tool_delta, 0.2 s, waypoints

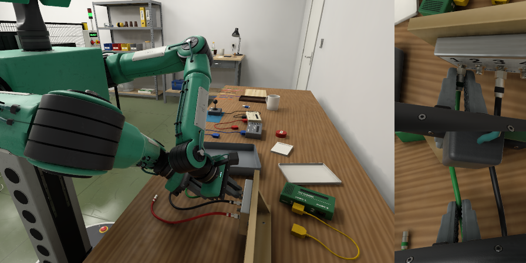R 24 459 546, 78 61 -12, -26 14 -96, 6. L 115 429 519, 67 70 24, -24 51 -83, 11. Base. Camera 511, 0 41 91, 100 0 0

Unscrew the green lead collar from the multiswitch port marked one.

R500500500500500500497 L500500500500500500496 B500500500
